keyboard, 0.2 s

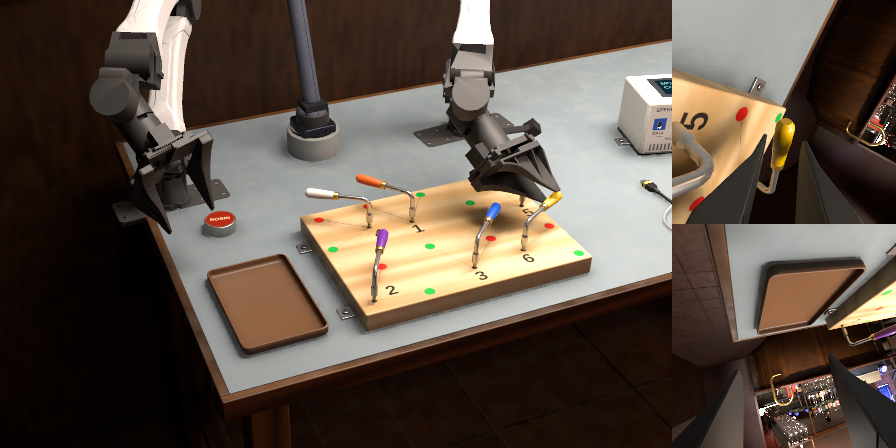R -230 760 1176, 58 60 -55, 74 -10 67, 75. L 327 784 1272, 53 54 -65, 42 -84 -35, 30. Camera 877, -1 55 83, 100 1 0

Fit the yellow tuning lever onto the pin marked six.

L> a5 r1 w3 i1
